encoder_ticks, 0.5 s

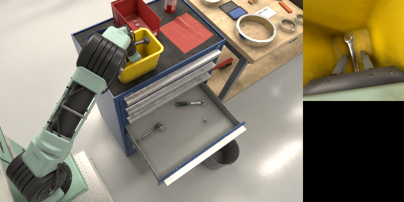R joints -14 49 31 91 -53 41 -107, 747 195 981, 29 0 -96, 0 -100 0, 42. Torso joints 749. Camera 403 -397 1853, 29 39 -88, 83 -55 3
1890,2606,2401,3085,1446,2518,827,42,749

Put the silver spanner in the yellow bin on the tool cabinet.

1916,2553,2446,3067,1500,2584,769,42,749
